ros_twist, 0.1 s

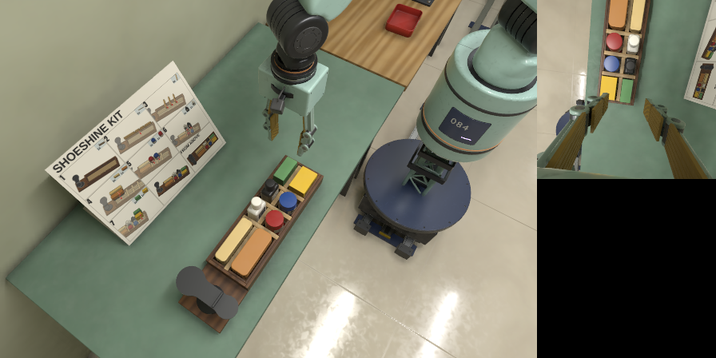R 611 -379 1038, 0 0 -100, 0 -100 0, 74. Camera 1091 -119 1814, -40 -27 -88, -55 83 0

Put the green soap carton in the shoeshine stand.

twist: {linear: {x: -0.003, y: 0.002, z: 0.012}, angular: {x: 0.00, y: 0.00, z: 0.00}}
gripper: {position: 0.074}
